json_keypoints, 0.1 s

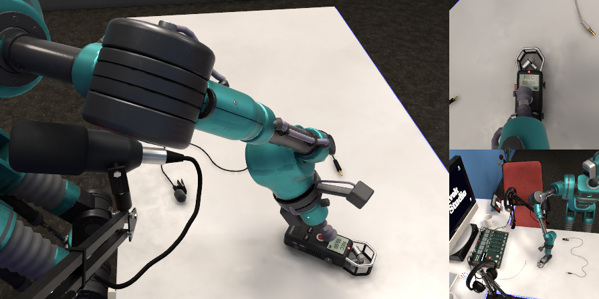R 528 -294 32, 51 -12 -85, -37 -93 -9, 40. Camera 301 -725 621, 10 74 -67, 99 -13 1
{"arm": {"points": [467.0, -279.4, 133.9, 539.4, -266.4, 34.4, 517.3, -321.9, 29.2]}}

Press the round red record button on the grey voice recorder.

{"arm": {"points": [466.9, -279.3, 133.1, 539.2, -266.3, 33.6, 517.1, -321.9, 28.4]}}
